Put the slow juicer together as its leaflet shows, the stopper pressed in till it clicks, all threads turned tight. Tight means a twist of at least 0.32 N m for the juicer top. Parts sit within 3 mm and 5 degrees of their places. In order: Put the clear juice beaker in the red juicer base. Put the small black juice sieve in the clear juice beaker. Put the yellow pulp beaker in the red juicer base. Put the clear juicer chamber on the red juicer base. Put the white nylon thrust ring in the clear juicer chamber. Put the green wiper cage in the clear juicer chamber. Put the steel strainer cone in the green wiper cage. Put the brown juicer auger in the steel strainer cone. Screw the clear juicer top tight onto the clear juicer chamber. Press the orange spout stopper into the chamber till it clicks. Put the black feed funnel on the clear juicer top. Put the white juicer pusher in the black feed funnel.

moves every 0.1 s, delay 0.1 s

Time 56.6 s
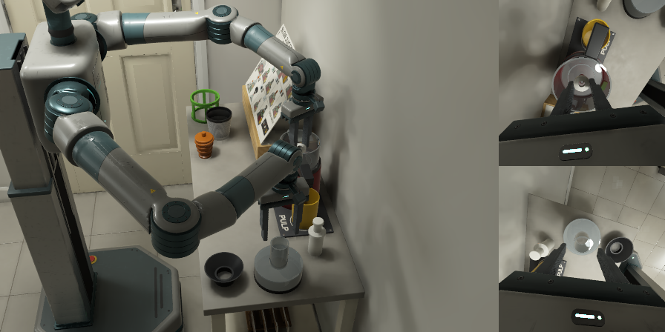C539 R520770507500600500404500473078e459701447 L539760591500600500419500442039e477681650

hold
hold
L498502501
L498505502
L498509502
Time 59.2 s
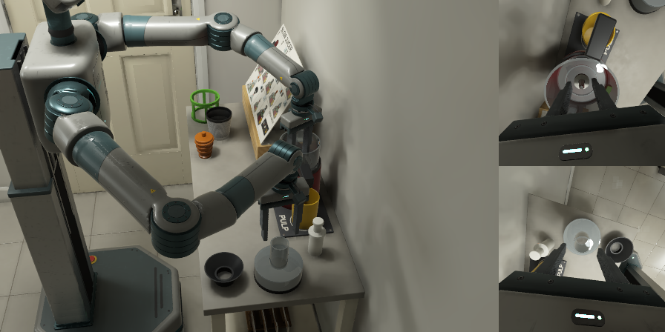C539 R520770507500600500404500473078e459701447 L538767591500600500419500442050e477684650

L497445503e498468499
L495451506
L488463515
L480476528
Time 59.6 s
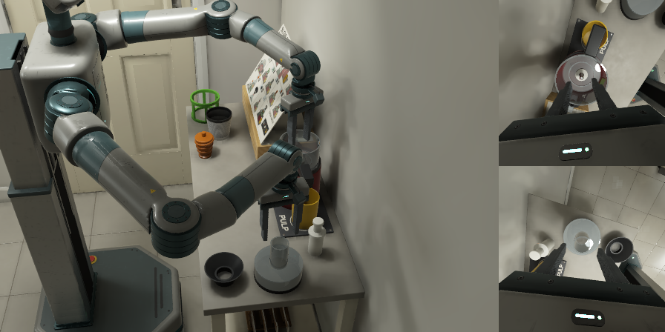C539 R520770507500600500404500473078e459701447 L538751592500600500419500442050e476674653

L471488542
L463497553
L458503560
L456508563
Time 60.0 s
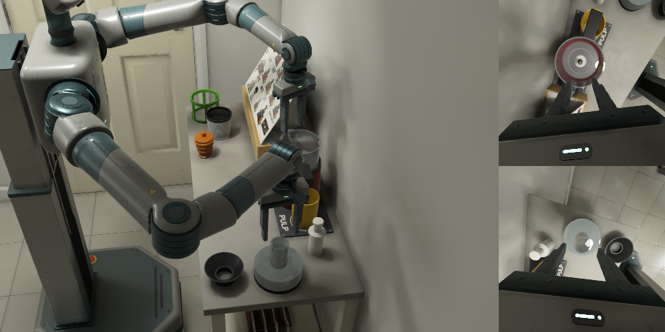C539 R520770507500600500404500473078e459701447 L530747604501600500419501442050e472670672

L455510564
L455512563
L455513563500500501512e468502563
L454515563
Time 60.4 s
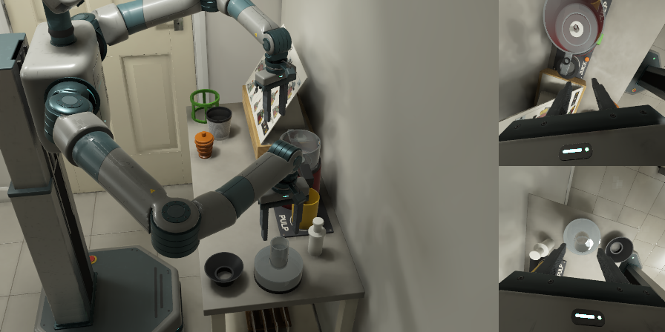C539 R520770507500600500404500473078e459701447 L517750624501600500419501442050e463671694

L455515564500500501530
L455516563
L455516563500500501526
L455517563
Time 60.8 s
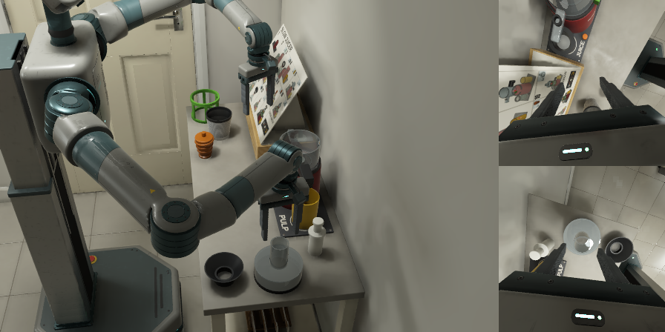C539 R520770507500600500404500473078e459701447 L503755643501600500419500442103e450673713

L455516563500500501514
L456516563e447511548
L456516563e444510545
L456516562e441510542
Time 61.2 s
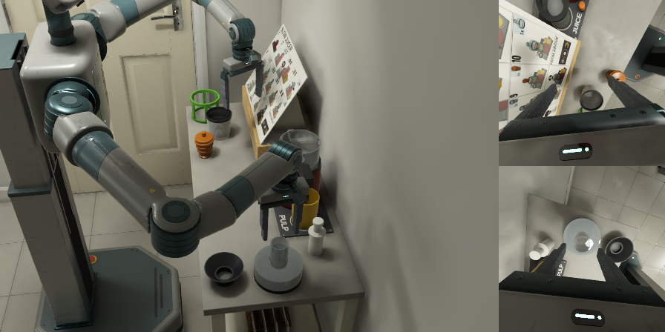C539 R520770507500600500404500473078e459701447 L490760663500600500418500442128e434676729

L456516562e440511538
L455516562
R499499500 L456516562
L455517562
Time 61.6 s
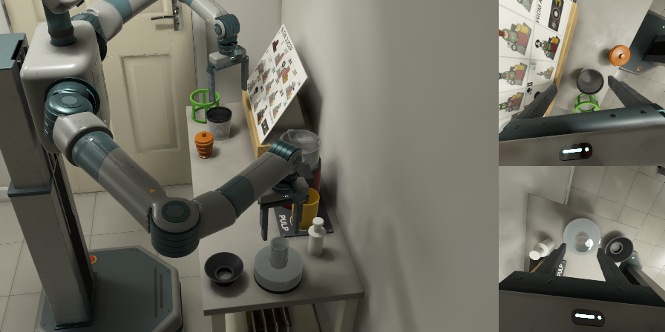C539 R520770507500600500404500473078e459701447 L477765682500600499418500442128e414680741

L456517562
L456517562
L458518559
L461520554
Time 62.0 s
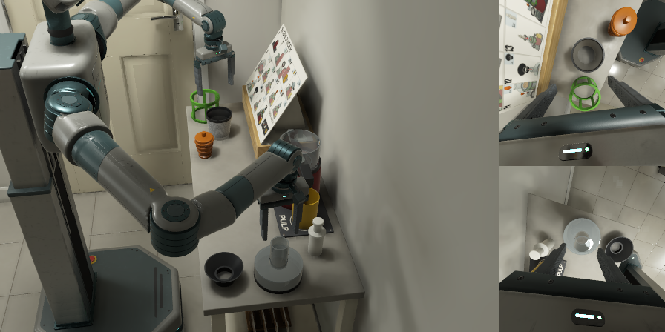C539 R520770507500600500404500473078e459701447 L464771702500600499418499442128e392685749

L469521543
L478522529
L488519516501500500500
L494514507
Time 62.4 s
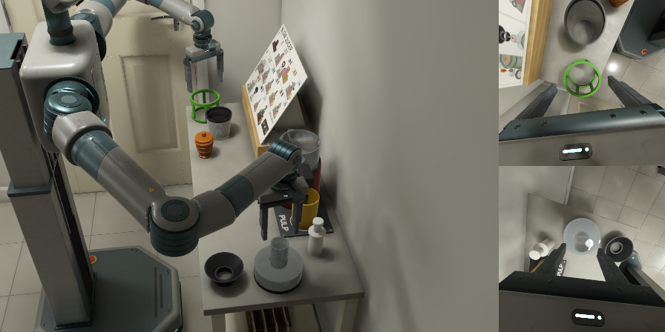C539 R519770507500600500404500473078e459701447 L455778715500600499418499442128e380688750

L497509503
hold
hold
hold
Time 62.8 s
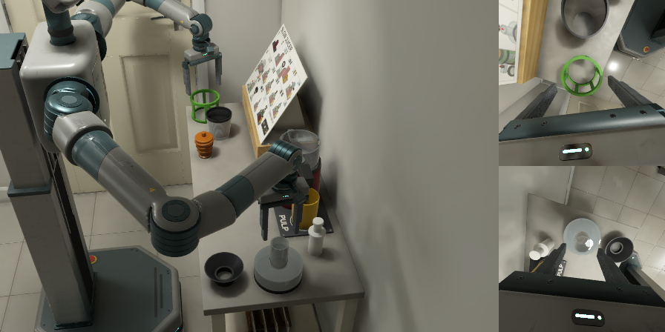C539 R520770507500600500404500473078e459701447 L454781716500600500418500442128e380688750

hold
hold
hold
L500499498
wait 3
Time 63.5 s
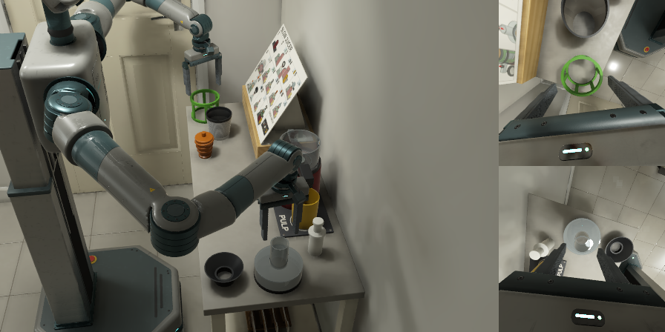C539 R520770507500600500404500473078e459701447 L454781716500600500419500442128e381688750

hold
L499504498
L499510497e508499500
L500518497e511500499
L500524497
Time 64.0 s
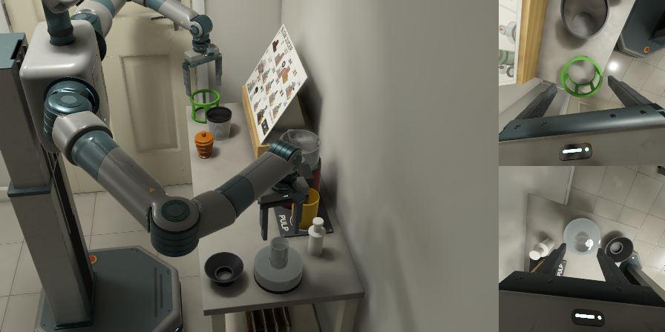C539 R520770507500600500404500473078e459701447 L454783715500600500419500442128e382688750

L500523498
L499519498
L499511499
hold
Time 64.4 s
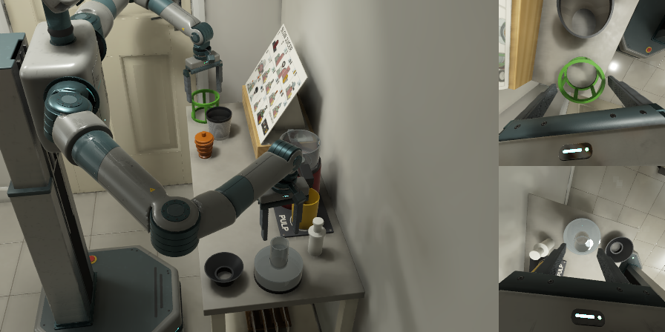C539 R520770507500600500404500473078e459701447 L454790715499600500418500442128e384689750

hold
hold
hold
L499499500500500500460
L499499500500500500460
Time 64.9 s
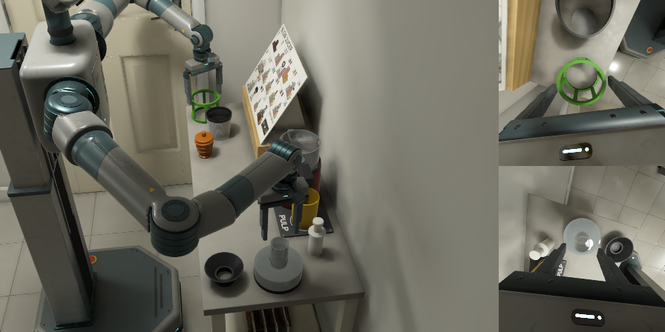C539 R520770507500600500404500473078e459701447 L455791715500600500419500442128e384690750

L499499499500500500460
L499499499500500500490
L499497499500500500490
L499492500500500500490
L499482500
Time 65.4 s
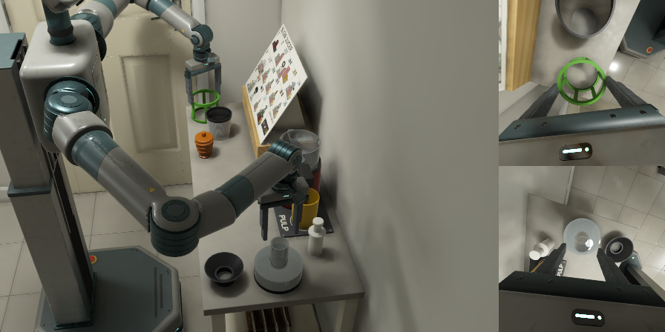C539 R520770507500600500404500473078e459701447 L454790715500600500419500442117e384690750

L499469500
L500455498
L501441496
L505434490
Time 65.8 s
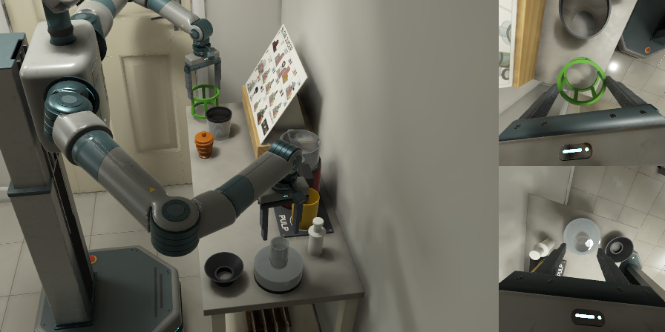C539 R520770507500600500404500473078e459701447 L454781715500600500419500442117e381688750

L511432482500500500500e511482498
L519437471
L527446460
L532455451
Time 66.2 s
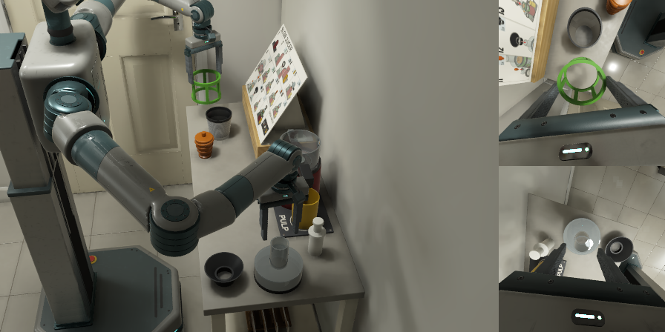C539 R519770507500600500404500473078e459701447 L459761709500600500419500442117e386682750

L536463446
L537468443e566474479
L539470441
L539470440
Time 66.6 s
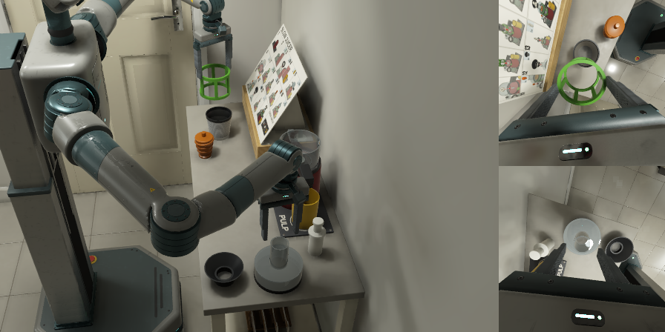C539 R520770507500600500404500473078e459701447 L470750693499600500419500442117e405675744

L539470440
L539471440
L539471440e561477460
L539471440e558476457
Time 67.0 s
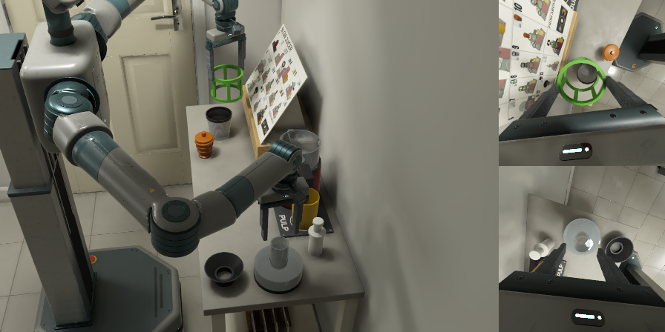C539 R520770507500600500404500473078e459701447 L482741674499600500419500442117e425667733

L539471441e555477454
L539471441e552478451
L539471441
L539472440
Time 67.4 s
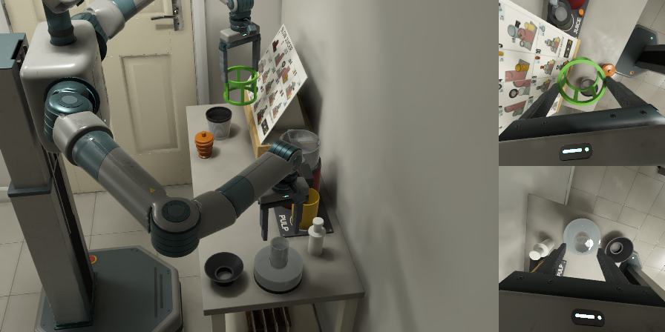C539 R520770507500600500404500473078e459701447 L494732656499600500419499442117e441660719

L539474440
L540478439
L540482439
L541487438e539493434
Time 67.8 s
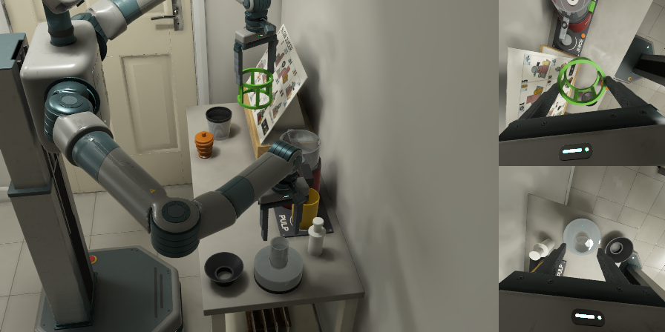C539 R520770507500600500404500473078e459701447 L507725637499600500419499442117e455656701

L542491437
L542494437
L541497437
L541499438
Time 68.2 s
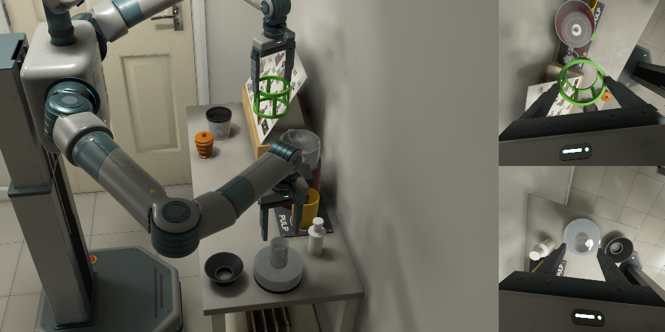C539 R520770507500600500404500473078e459701447 L520722618499600500419499442117e466655679

L541501439
L538505443
L533509451
L525514463
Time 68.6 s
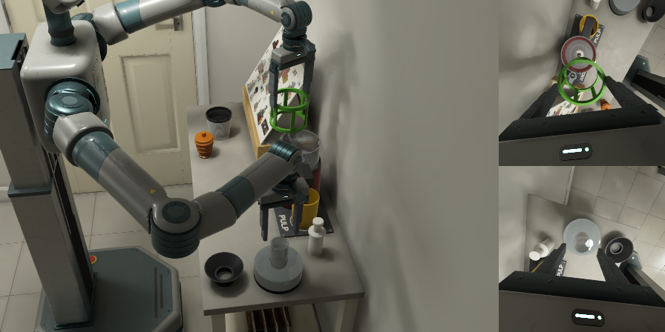C539 R520770507500600500404500473078e459701447 L533723598499600500419499442117e472658655

L515517478
L507516490
L502513498
L500508501
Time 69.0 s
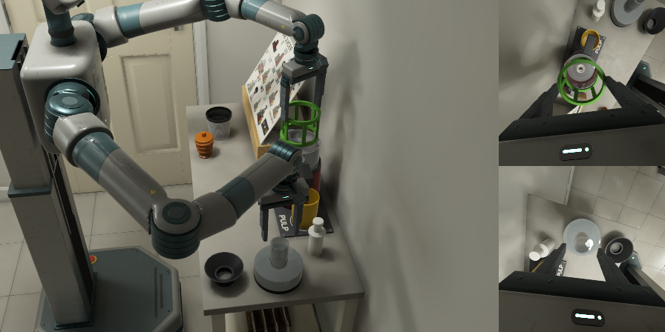C539 R520770507500600500404500473078e459701447 L538728590500600500419500442117e474662648

L499504501
hold
hold
hold
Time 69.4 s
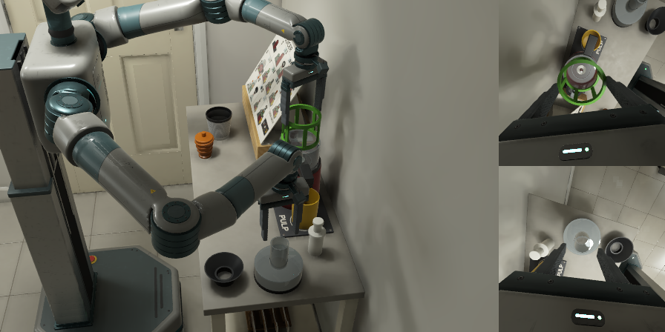C539 R520770507500600500404500473078e459701447 L538729590500600500419500442117e474663648

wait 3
L498498502
L497498503
hold
hold
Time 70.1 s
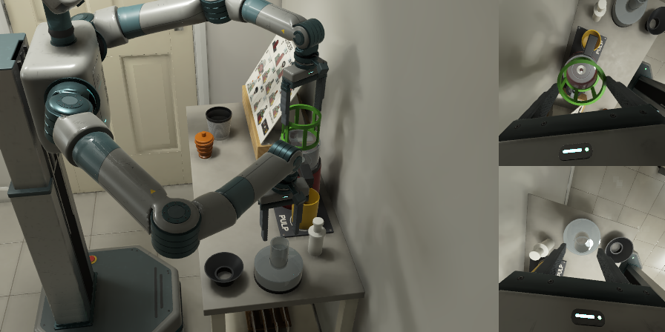C539 R520770507500600500404500473078e459701447 L538729591500600500419500442117e474663648

hold
hold
L499502501
L500505501
L500508501
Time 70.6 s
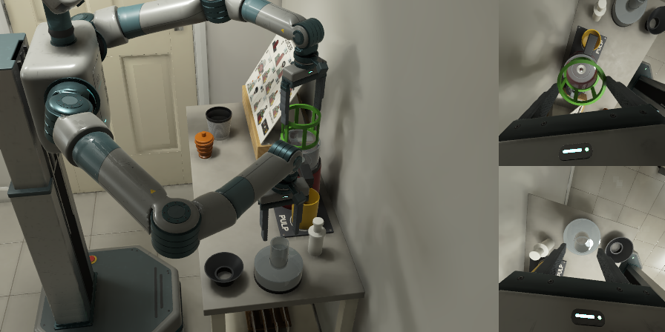C539 R520770507500600500404500473078e459701447 L538730591500600500419500442117e474663648

L500510501
L499512501
L498515501
L498521501
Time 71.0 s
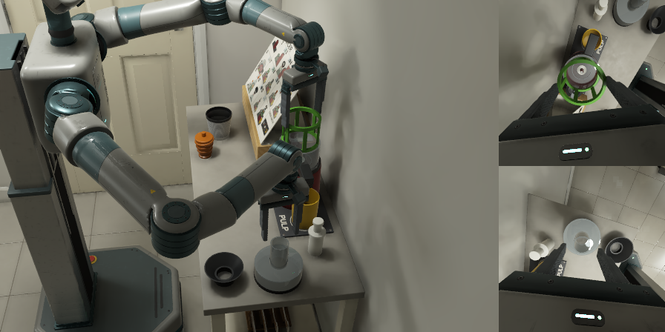C539 R520770507500600500404500473078e459701447 L539733591500600500419500442117e475666648

L498528501
L498533501
L499535501
L499532501
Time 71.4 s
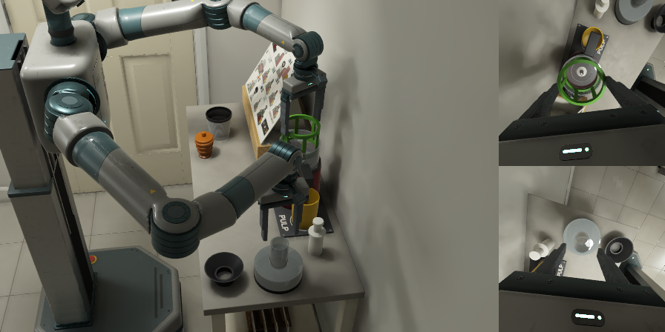C539 R520770507500600500404500473078e459701447 L539742591500600500419500442117e476671649

L498527501
L498520501
L498513501
L498507501
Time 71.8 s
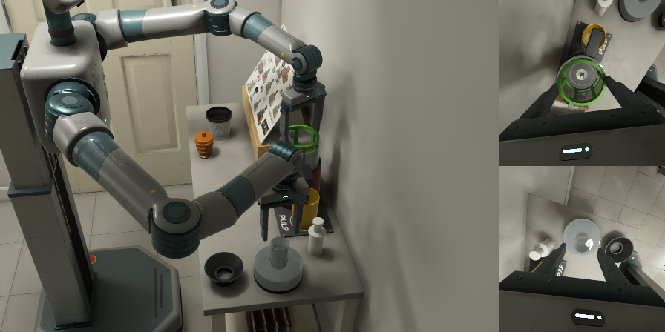C539 R520770507500600500404500473078e459701447 L539750591500600500419500442117e476675649

hold
hold
hold
L499499501500500500511
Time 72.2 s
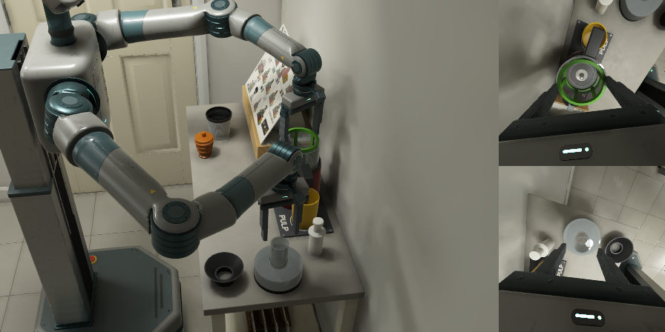C539 R520770507500600500404500473078e459701447 L539752591500600500419500442117e476676650

hold
hold
L498494501
L498489501
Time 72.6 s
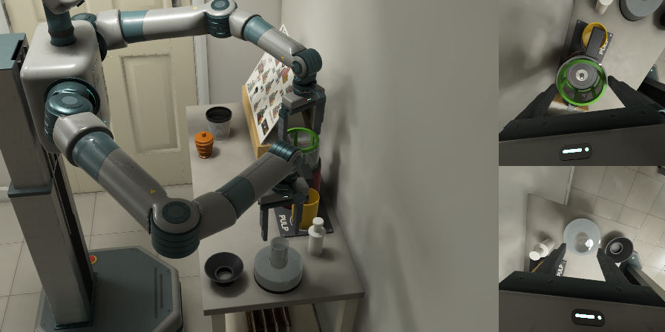C539 R520770507500600500404500473078e459701447 L539752591500600500419500442128e476676649

L496480504
L492475508
L484473520
L475475532e491478541
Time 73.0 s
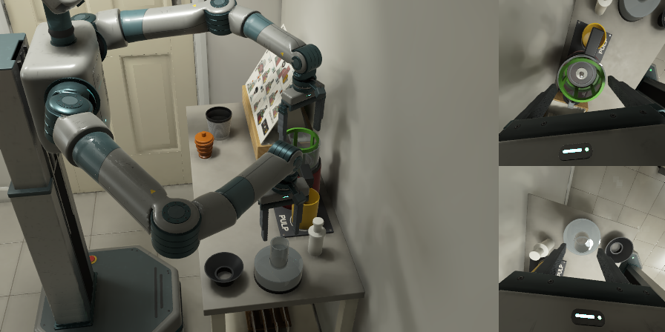C539 R520770507500600500404500473078e459701447 L538747592500600500419500442128e476672653

L465480545
L459485553
L455489557
L453492558
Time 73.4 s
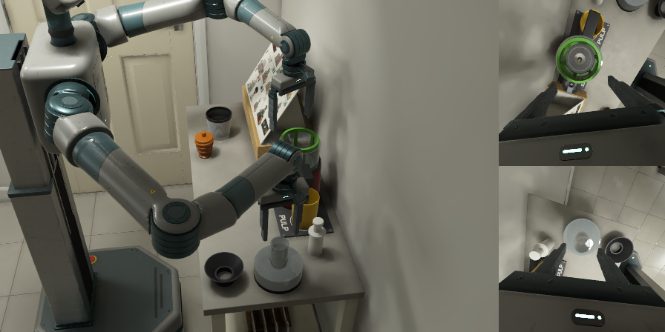C539 R520770507500600500404500473078e459701447 L528741605501600500419501442128e471665672

L453495559
L452499559
L453505559
L453512559e466504559
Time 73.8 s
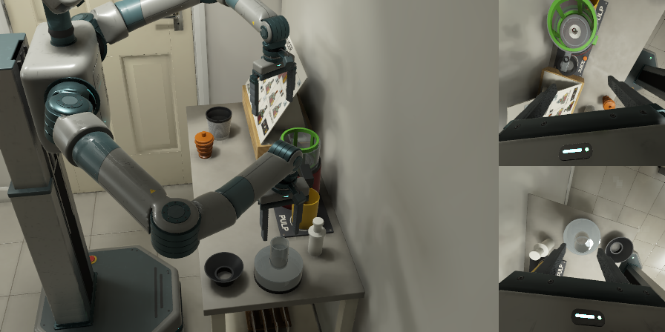C539 R520770507500600500404500473078e459701447 L514739623501600500419501442128e461663694

L455520558e465508556
L456525556500500501496
L457530554
L457532553
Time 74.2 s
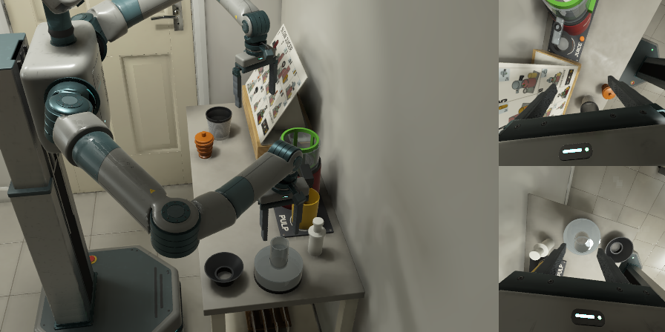C539 R520770507500600500404500473078e459701447 L501745641500600500419500442124e450665711

L458533552
L458534553
L458534552e456520541
L459534552500500500497e453519539
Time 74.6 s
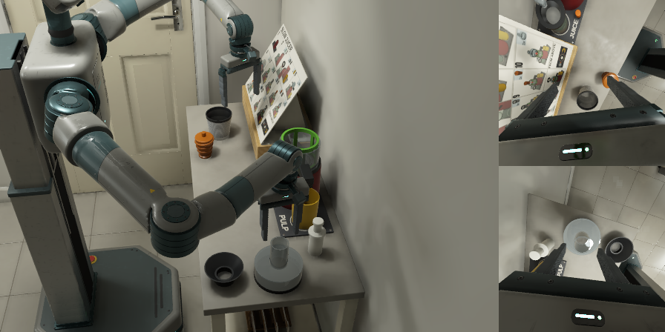C539 R520770507500600500404500473078e459701447 L489756657500600500419500442124e437672726

L459535551500500500497
L460535550
L464535545
L469534538
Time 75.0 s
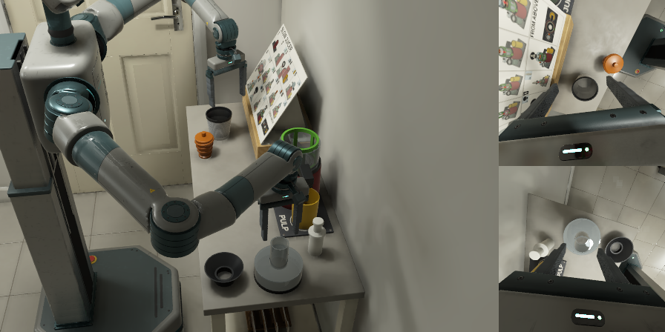C539 R520770507500600500404500473078e459701447 L477767673500600500419500442121e421679737

L478530527
L486525516
L493518508
L497511503
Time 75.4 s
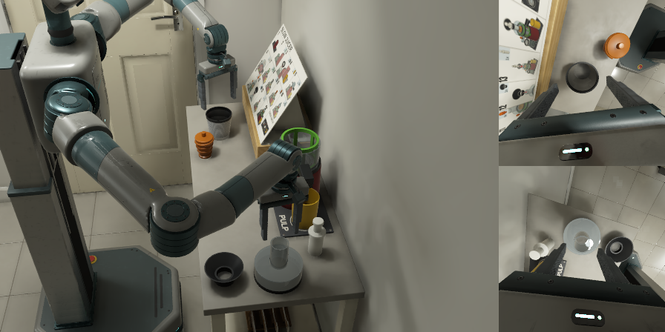C539 R520770507500600500404500473078e459701447 L470776681500600500419500442121e414684741

L498506500
L499502500
hold
hold
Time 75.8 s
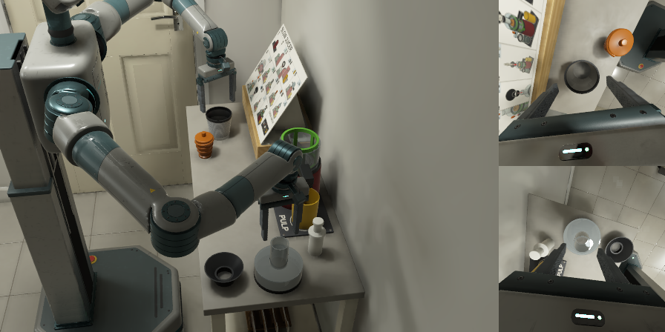C539 R520770507500600500404500473078e459701447 L470779682500600500419500442121e414684741

hold
hold
L500499499
L500499498
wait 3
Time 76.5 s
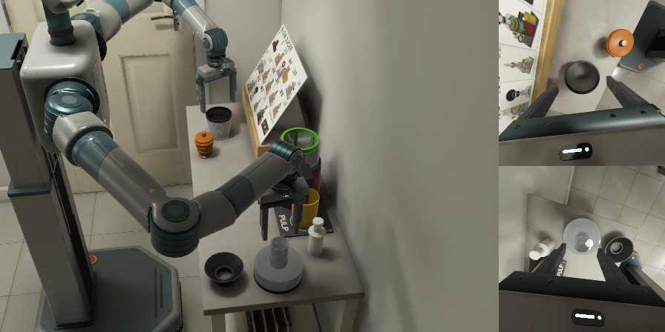C539 R520770507500600500404500473078e459701447 L470779682500600500419500442121e415684741

hold
L499504499
L500510498e508502496
L500518497
L500523497
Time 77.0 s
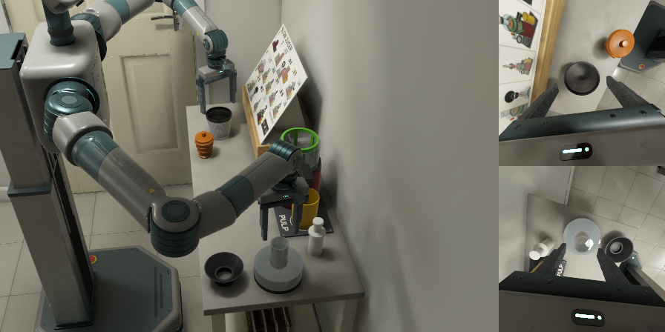C539 R520770507500600500404500473078e459701447 L470781681500600500418500442121e416685740

L499522498
L499518499
hold
hold
